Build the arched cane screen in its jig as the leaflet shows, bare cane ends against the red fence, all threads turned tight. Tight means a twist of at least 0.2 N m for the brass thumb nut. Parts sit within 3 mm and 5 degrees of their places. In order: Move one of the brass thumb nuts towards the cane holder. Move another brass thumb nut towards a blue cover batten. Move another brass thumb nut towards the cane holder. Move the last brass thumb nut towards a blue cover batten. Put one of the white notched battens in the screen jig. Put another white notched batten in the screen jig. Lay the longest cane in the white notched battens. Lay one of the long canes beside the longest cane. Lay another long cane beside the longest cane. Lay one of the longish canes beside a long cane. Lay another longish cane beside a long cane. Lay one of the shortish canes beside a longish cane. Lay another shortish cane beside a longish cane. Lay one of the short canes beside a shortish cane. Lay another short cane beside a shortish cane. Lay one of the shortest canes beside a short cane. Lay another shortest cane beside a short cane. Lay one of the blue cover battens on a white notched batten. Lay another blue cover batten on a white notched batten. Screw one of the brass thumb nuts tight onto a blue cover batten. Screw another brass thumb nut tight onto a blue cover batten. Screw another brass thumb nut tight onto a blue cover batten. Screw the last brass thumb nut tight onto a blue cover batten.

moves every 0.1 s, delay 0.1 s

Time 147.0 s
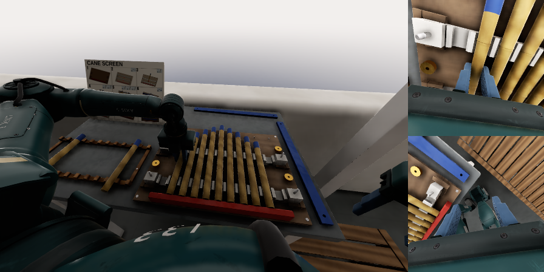C542 R585574272500600501569501427061e633534215 L479601332500600500599500487020e405537321 E522542

L500501498500500500507
hold
hold
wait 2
L500494500
L499486500e500492499
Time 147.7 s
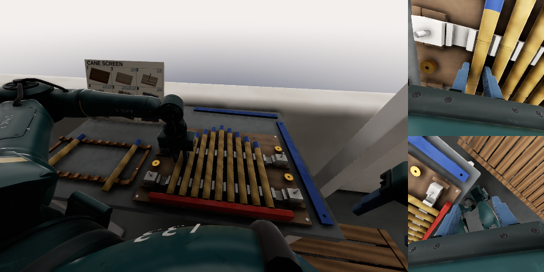C542 R585574272500600501569501427061e633535215 L479601331500600500599500487027e405537321 E522542

L496474501e496487496
L489466501
L469471501
L450483501
L438493502
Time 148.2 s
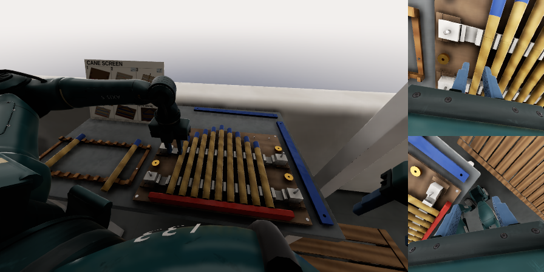C542 R585574272500600501569501427061e632534215 L470587332500600500599500487027e394533312 E522542

L436498502
L436500502
L438501502
L444502502
L454504501
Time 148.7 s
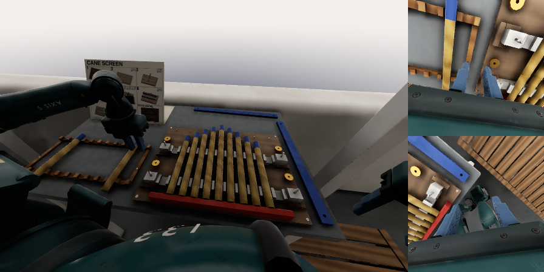C542 R585574272500600501569501427061e633534215 L437586333501600500599499487027e376540285 E522542

L469506501
L482507500
L493505500
L498502500
hold
